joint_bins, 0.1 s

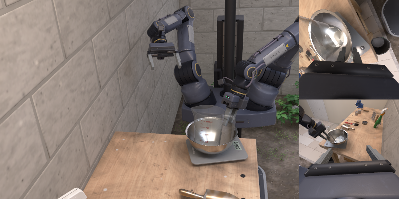R joints 7 -50 -10 130 22 48 114, 286 -262 278, 83 34 -45, 43 -89 12, 110. L joints 0 26 37 111 -44 40 112, 443 5 99, 32 -30 -90, -71 56 -44, 22. Torso joints 473. Camera 1639 22 866, -85 -23 -48, -22 97 -9

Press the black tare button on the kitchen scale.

128 128 128 128 128 128 128 255 131 122 132 128 135 132 123 51 128
